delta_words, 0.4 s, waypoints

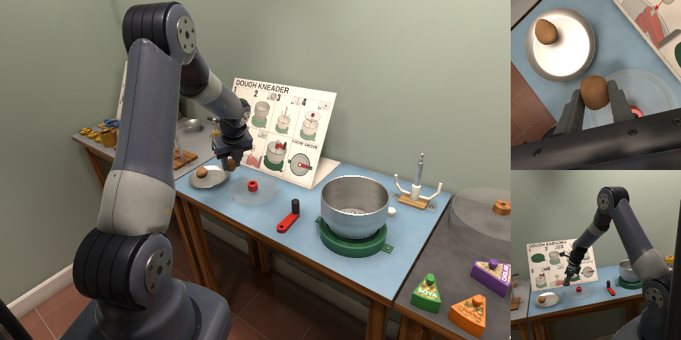R -132 519 884, -19 91 35, 90 2 44, 32. Base. Camera 1390, -6 53 85, 99 11 0

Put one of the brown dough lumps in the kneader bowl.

R right 108 up 48 near 76 tipnear 3 cw 21 close 1 B500500500
